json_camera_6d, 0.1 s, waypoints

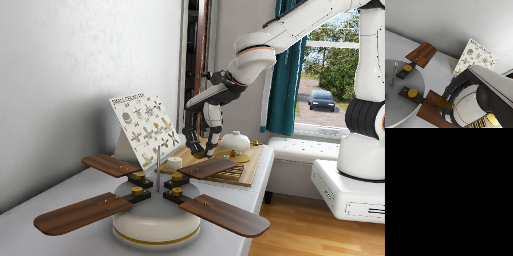R 27 56 914, -3 97 23, -70 -19 69, 17, tips 21 46 177, 33 85 178, 9 85 177, -14 59 84, -31 58 76. Base. Camera 432, 5 -97 -23
{"arm": {"position": [0.027, 0.056, 0.914], "rotation": [-0.713, 0.145, -0.686, -0.700, -0.185, 0.689], "gripper": 0.017, "thumb": [0.021, 0.046, 0.177], "index": [0.033, 0.085, 0.178], "middle": [0.009, 0.085, 0.177], "ring": [-0.014, 0.059, 0.084], "little": [-0.031, 0.058, 0.076]}, "base": [0.000, 0.000, 0.000]}

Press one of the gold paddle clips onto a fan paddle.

{"arm": {"position": [0.019, 0.063, 0.900], "rotation": [-0.662, 0.146, -0.735, -0.748, -0.179, 0.639], "gripper": 0.003, "thumb": [0.021, 0.051, 0.176], "index": [0.034, 0.084, 0.177], "middle": [0.009, 0.083, 0.177], "ring": [-0.014, 0.059, 0.084], "little": [-0.030, 0.058, 0.076]}, "base": [0.000, 0.000, 0.000]}
